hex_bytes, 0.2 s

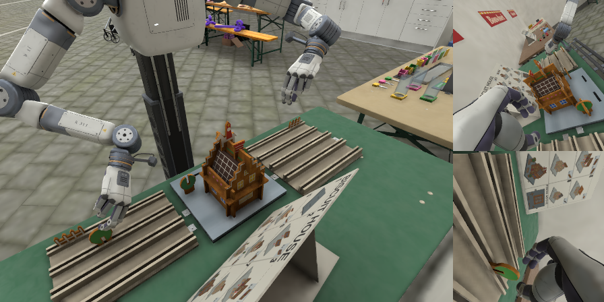R -345 521 374, -62 64 -45, 59 0 -81, 31, tips 15 24 124, 24 70 125, 6 70 125, -10 40 66, -22 39 60. L 189 345 681, -14 97 -18, 60 23 76, 31, tips 15 -24 124, 24 -70 125, 7 -70 125, -10 -40 66, -21 -39 60. Base. Camera 618, -2 63 78, 100 4 0

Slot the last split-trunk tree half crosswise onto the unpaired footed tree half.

82B80E83B800800800AC3800800800800800800800800800800800800800800800800800800800800800AC3800800800800800800800800800800800800800800800800800800
